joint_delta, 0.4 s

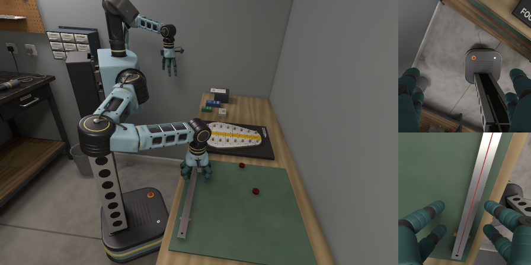R joints 98 127 -109 130 -99 82 21, 237 -464 82, 2 5 -100, -96 29 0, 50, tips 19 -33 131, 19 33 131, -19 34 131, -19 -34 131. L joints -10 128 32 128 -49 80 -41, 341 228 293, 0 0 -100, 0 -100 0, 112, tips 19 66 131, 19 -66 131, -19 -66 131, -19 66 131. Torso joints 745. Base. Camera -20 -1023 678, 36 77 -54, 92 -39 5

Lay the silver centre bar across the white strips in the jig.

R471526446488430444607501t500499500i500501500m500500500r500500500 L501499500501499500500500 B500500500
